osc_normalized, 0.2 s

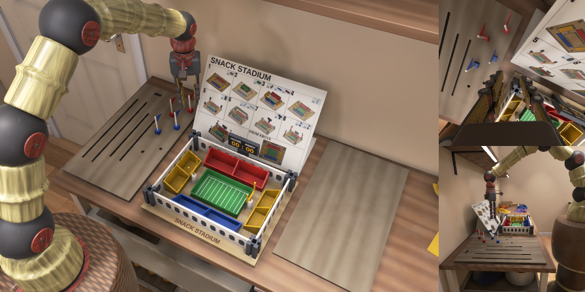R 683 24 187, 0 -1 -100, 53 -85 1, 33. Base. Camera -91 -569 1085, 55 34 -76, 51 -86 -1

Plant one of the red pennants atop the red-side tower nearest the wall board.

[0.209, 0.195, -0.059, 0.000, 0.003, -0.318, 0.50, 0.000, 0.000, 0.000]
